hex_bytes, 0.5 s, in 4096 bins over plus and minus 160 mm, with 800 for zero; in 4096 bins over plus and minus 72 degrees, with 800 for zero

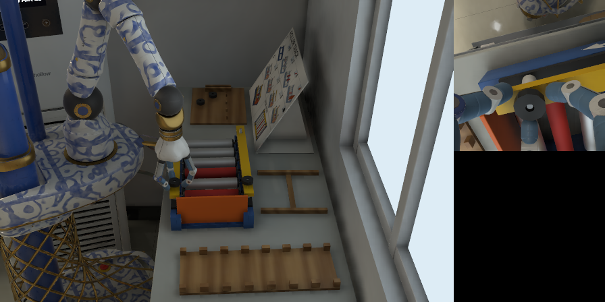R -138 954 1234, 1 100 0, 68 -1 74, 38, tips 0 -27 146, 23 13 147, -23 14 146. Base. Camera 1071, 0 57 82, 100 0 0

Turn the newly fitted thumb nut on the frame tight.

80680A7FC8007FF83FD7680086E8007CC7E57FF8607C57FF800800800
